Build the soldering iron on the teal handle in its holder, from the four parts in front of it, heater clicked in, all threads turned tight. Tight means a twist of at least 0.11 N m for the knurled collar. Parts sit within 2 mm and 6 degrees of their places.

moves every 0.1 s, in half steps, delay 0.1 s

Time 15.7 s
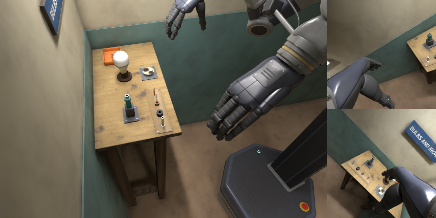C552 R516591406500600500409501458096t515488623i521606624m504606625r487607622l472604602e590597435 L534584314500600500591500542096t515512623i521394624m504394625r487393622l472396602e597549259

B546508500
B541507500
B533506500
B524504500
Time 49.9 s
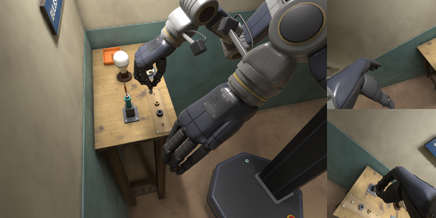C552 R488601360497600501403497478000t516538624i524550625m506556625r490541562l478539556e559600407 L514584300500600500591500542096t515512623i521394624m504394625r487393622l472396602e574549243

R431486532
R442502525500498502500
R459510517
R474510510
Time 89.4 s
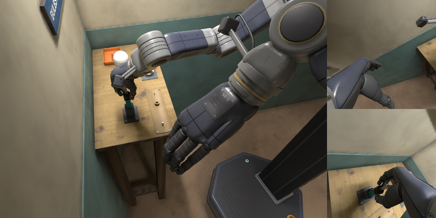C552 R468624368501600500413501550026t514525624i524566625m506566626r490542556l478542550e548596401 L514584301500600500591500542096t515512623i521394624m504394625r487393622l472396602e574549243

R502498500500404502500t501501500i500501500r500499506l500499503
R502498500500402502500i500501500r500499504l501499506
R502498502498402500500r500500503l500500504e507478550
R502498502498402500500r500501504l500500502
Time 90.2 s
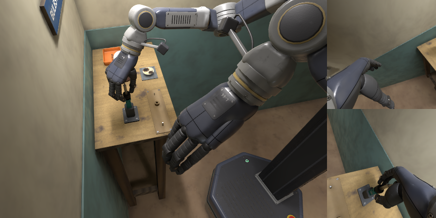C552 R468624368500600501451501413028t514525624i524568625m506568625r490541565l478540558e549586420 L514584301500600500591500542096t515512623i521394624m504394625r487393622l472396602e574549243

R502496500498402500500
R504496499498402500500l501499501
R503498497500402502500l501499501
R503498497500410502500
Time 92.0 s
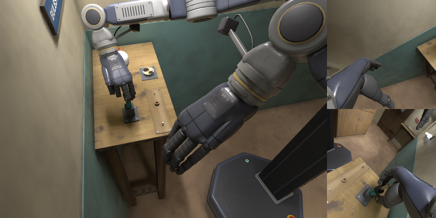C552 R468624368500600500546500411028t514525624i524568625m507568625r490540566l479539559e527568405 L514584301500600500591500542096t515512623i521394624m504394625r487393622l472396602e574549243

R504498499500506500500t500505500i500495500m500496500
R504498499500516500500t500504500i500495500m500496500e507504515
R504498499500550502500t500499500i500495500m500496500
R504498499500584502500t501503499i500499499m499499499
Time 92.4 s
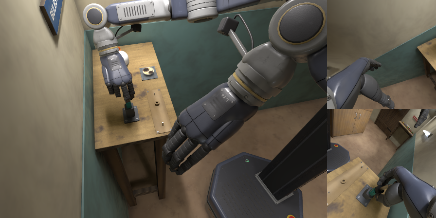C552 R468624368500600500540500408019t515530625i524563626m507564625r490540566l479539559e528569407 L514584300500600500591500542096t515512623i521394624m504394625r487393622l472396602e574549243

R504498501500602500500t501508498i499498499m499499499r500500498l500500499
R502498502500608500500t502513496i499497498m499497498r500500497l500500497e581560541
R502498498500606500500i499495499l501500497
R503498497498602500500t501510497i499493498m500494498r500500497
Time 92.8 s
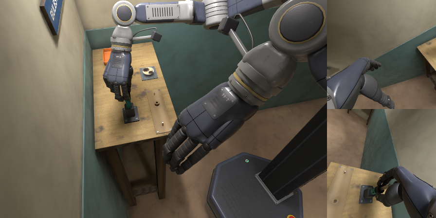C552 R469624369500600501470501405017t515531624i524563625m506564625r491540565l479539558e545583419 L514584301500600500591500542096t515512623i521394624m504394625r487393622l472396602e574549243

R503498497498600500500t501509498r500500497l501501497
R502498498500600500500
R502498498500602500500r499500497e513530468
R502498500500604500500r499500497l500500498
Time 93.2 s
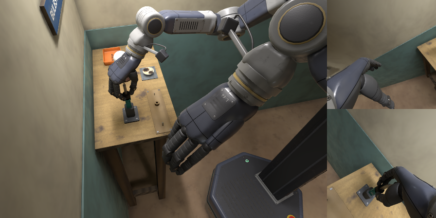C552 R469624368500600500412500452017t515531624i524562625m506563625r491540561l479540555e557593418 L514584300500600500591500542096t515512623i521394624m504394625r487393622l472396602e574549243

R500498500502604500500
R500498500502608500500m500496499r500501497l500500498e457502444
R500498500502610500500
R500498502502610500500
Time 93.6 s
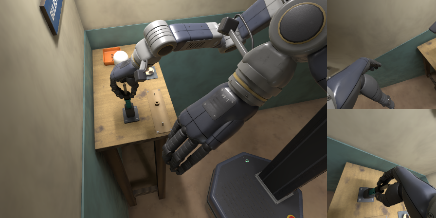C552 R468624368500600499404501529017t515531624i524562625m506563625r490540558l479540553e553597407 L514584300500600500591500542096t515512623i521394624m504394625r487393622l472396602e574549243

R502498502502610500500r500501499l500501499e430470427
R502498500502612500500
R502498500502590500500
R504498499502544500500t502511497i499495499m500496498r499502499l500501499
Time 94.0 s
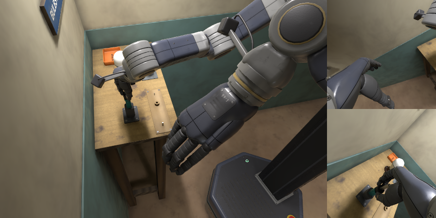C552 R468624368500600499458500591017t515531624i524562625m506563625r490541557l478541551e540591392 L514584300500600500591500542096t515512623i521394624m504394625r487393622l472396602e574549243

R504498499500512500500
R504498501
hold
hold
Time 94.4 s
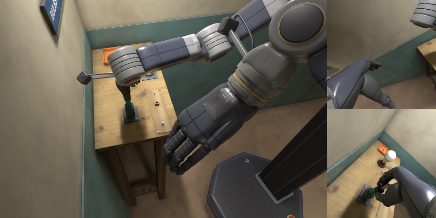C552 R468624368500600500477500597017t515531624i524562626m506563625r490543556l478542550e537589387 L514584300500600500591500542096t515512623i521394624m504394625r487393622l472396602e574549243

hold
R500498500
hold
hold
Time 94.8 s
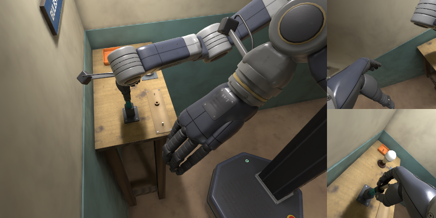C552 R468624368500600500476500597017t515531624i524562626m506563625r490543556l478542550e537589387 L514584300500600500591500542096t515512623i521394624m504394625r487393622l472396602e574549243

R502498502500496500500t501509498i499496499m500497499
R502498502500486500500t500503499i500498499m500499499
R502498500500454500500t500499500i500501500m500501500
R502498500500420500500t500498500i500502500m500502500e540524559
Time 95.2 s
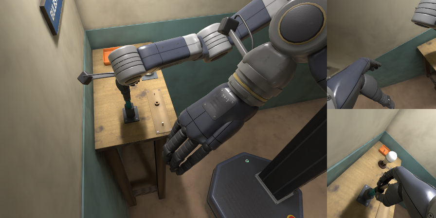C552 R468624368500600500472500596017t515531624i524562626m506563625r490543556l478542550e537590388 L514584300500600500591500542096t515512623i521394624m504394625r487393622l472396602e574549243

R504496501500406500500t500497500i500503500m500503500
R504498501500404500500t500496500i500505500m500504500e556522565
R504498499500402502500m500503500
R504498499498402502500i500504500r500499502l500499501e550510557
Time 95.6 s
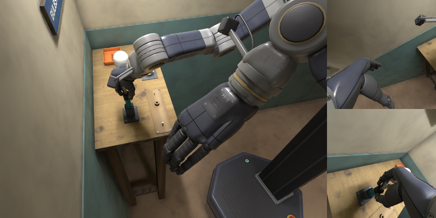C552 R468624368501600500419500558024t515527624i524565626m506566625r490543556l478542550e548595402 L514584301500600500591500542096t515512623i521394624m504394625r487393622l472396602e574549243

R504498499498402500500i500502500r500498504l500498504
R502498500500402500500r500499503l500499503
R502498500500402500500r500499506l501499505
R502498502500402500500e490464545
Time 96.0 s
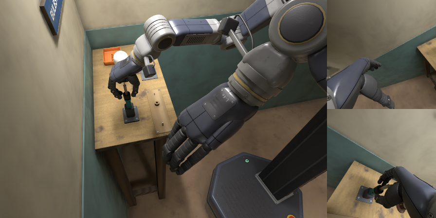C552 R468624368500600500401500487028t515525624i524569626m506568625r490541559l478540553e557596413 L514584300500600500591500542096t515512623i521394624m504394625r487393622l472396602e574549243

R500498502498404500500i500499500
R500496502498404500500r500500502l500500502
R502496500498402500500r500500502
R502496500500402500500r500500502l500500502
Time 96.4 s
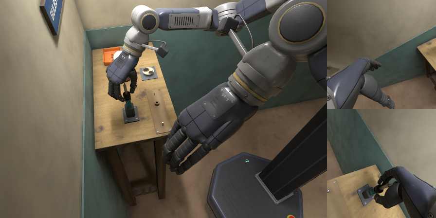C552 R468624369500600501435501424028t515525624i524568626m506568625r490541563l478540557e552588421 L514584301500600500591500542096t515512623i521394624m504394625r487393622l472396602e574549243

R502498500500402500500
R503496497500402500500r500499501l501500501
R503496497500402500500
R503496497498408500500
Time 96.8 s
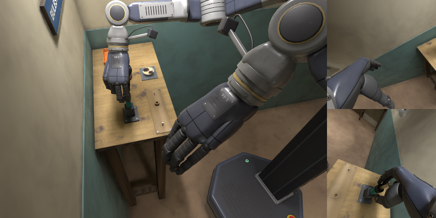C552 R468624369500600501504501400028t515525624i524568626m506568625r490541565l478540559e537576415 L514584301500600500591500542096t515512623i521394624m504394625r487393622l472396602e574549243

R504496499498444500500l500499501
R504498499500480500500
hold
hold
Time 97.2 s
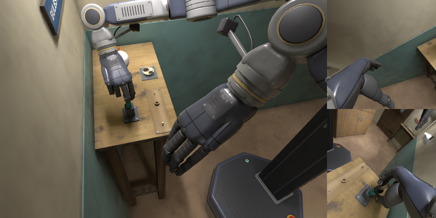C552 R468623368500600499546499411028t515525624i524568626m506568625r490540566l478539560e527567405 L514584300500600500591500542096t515512623i521394624m504394625r487393622l472396602e574549243

hold
hold
hold
hold
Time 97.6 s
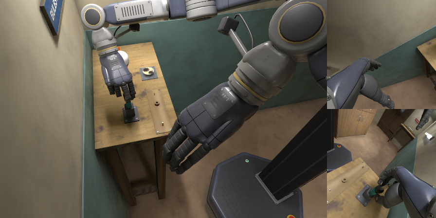C552 R468624368500600500546500411028t515525624i524568626m506568625r490540566l478539560e527567405 L514584301500600500591500542096t515512623i521394624m504394625r487393622l472396602e574549243

hold
hold
R504498501500502502500t500505500i500494500m500496501
R504498499500504502500
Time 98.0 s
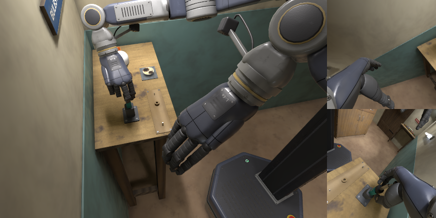C552 R468624368500600500546500411028t515525624i524568626m506568625r490540566l478539560e527567405 L514584300500600500591500542096t515512623i521394624m504394625r487393622l472396602e574549243

R504498499500506500500t500505500i500494500m500496500
R504498499500516500500t500504500i500494500m500494500e507504515
R504500499500550500500t500499500i500499500m500494500
R504500501502584500500t500501500i500498500m500499500
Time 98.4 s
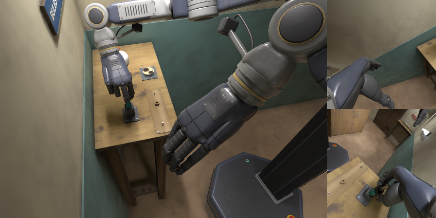C552 R468624368500600500536500407018t515529625i524562626m506563626r490540566l478539560e528569407 L514584300500600500591500542096t515512623i521394624m504394625r487393622l472396602e574549243

R504500501500604500500t501506498i499497498m500499498l501500499
R502500502500610500500t501511497i499495498m500497497r500501498l501501498e584560547
R502498500500606502500t502513496i499494498m500494497r500500497l501501497
R502498498500602502500i499493498
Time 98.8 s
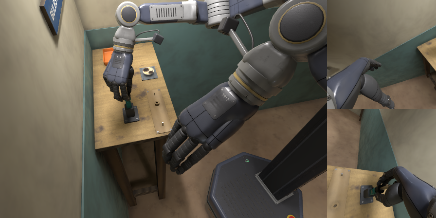C552 R469624369501600501460501408017t515531624i524562625m507564625r490540565l479539558e545582420 L514584301500600500591500542096t515512623i521394624m504394625r487393622l472396602e574549243

R502498498498600500500t501510497r500500497l501500497
R502496498498600500500r500500497
R502496500500600500500i498493498m499494498l500500498
R502498500500602500500t502511497r500500497l500500498e495526458
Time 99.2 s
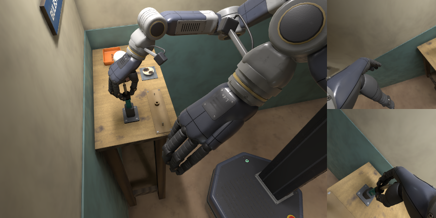C552 R469624368501600500408500461016t515531624i524561625m507563625r490540561l479540555e556591419 L514584300500600500591500542096t515512623i521394624m504394625r487393622l472396602e574549243

R502498500502606500500
R502498500502608500500r500501497l500501498
R500500500502610500500e443490437
R500500502502612500500
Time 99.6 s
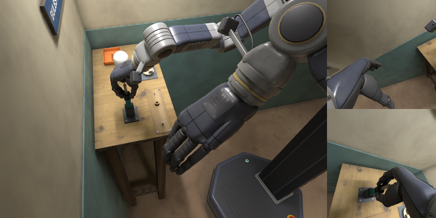C552 R468624368500600499408501538016t515531624i524561625m506562625r490540558l478540553e553596408 L514584300500600500591500542096t515512623i521394624m504394625r487393622l472396602e574549243

R502498502502612500500t501511497r500501498l500501498
R502498500502610500500e433464419
R503498497502588500500
R503498497502544500500r500502499
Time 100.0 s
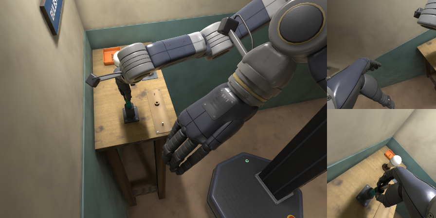C552 R468624368500600500465500594016t515530624i524561625m506562625r490541556l478541551e539591392 L514584300500600500591500542096t515512623i521394624m504394625r487393622l472396602e574549243

R504498501500512500500
hold
hold
hold
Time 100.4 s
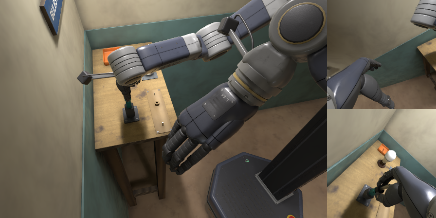C552 R468624368500600500476500597016t515530624i524561625m506562625r490543556l478541551e536589388 L514584301500600500591500542096t515512623i521394624m504394625r487393622l472396602e574549243

hold
R502496500
hold
hold
R502498500500496500500t501509498i499495499m500496499
